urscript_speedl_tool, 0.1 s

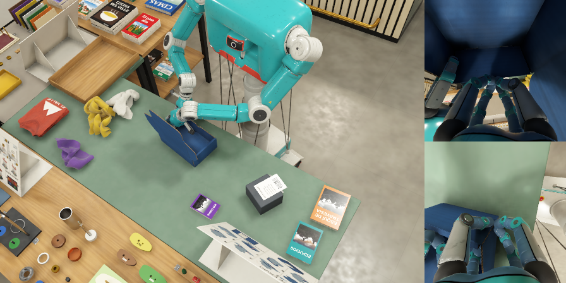R -266 1469 1159, -21 94 -26, 97 23 5, 5, tips 0 -13 118, 6 0 118, 0 6 118, -15 0 119. L -315 1414 1096, -55 76 34, -8 35 -93, 0, tips 0 6 123, 7 0 123, 0 -6 124, -8 0 124. Base. Camera 1501, -7 82 57, 100 8 0

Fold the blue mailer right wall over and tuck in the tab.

speedl(in_tool([0.000, 0.000, 0.000, 0.00, 0.00, 0.00]), a=5) # right
rq_move(255) # right
set_thumb([0.000, 0.000, 0.000]) # right
set_index([0.000, 0.000, 0.000]) # right
set_middle([0.000, 0.000, 0.000]) # right
set_ring([0.000, 0.000, 0.000]) # right
speedl(in_tool([0.030, 0.023, 0.033, 0.00, 0.00, 0.00]), a=5) # left
rq_move(255) # left
set_thumb([0.000, 0.000, 0.000]) # left
set_index([0.000, 0.000, 0.000]) # left
set_middle([0.000, 0.000, 0.000]) # left
set_ring([0.000, 0.000, 0.000]) # left
set_base([0.000, 0.000, 0.00])
